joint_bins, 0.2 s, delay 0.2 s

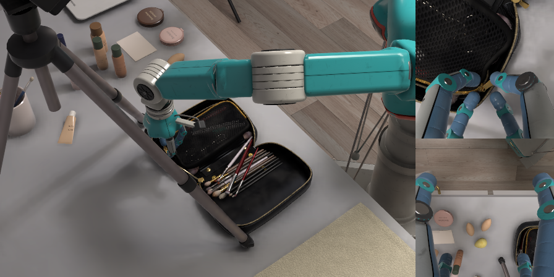R joints 107 39 -73 84 107 -97 -21, 477 -77 248, 0 0 -100, 0 100 0, 126, tips 0 -73 123, 72 0 123, 0 72 123, -72 0 123. L joints 103 51 -121 66 -54 62 146, 587 331 53, 0 -1 -100, -58 82 -1, 22, tips 0 18 123, 16 0 123, 0 -17 123, -18 0 123. Torso joints 333. Camera 261 1191 1175, 16 -62 -77, -98 -20 -5

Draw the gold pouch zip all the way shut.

128 128 128 128 128 128 128 255 128 128 128 128 128 128 128 128 128 128 128 128 128 128 127 129 127 127 129 13 128 127 128 126 128 128 128 131 128 131 128 128 128
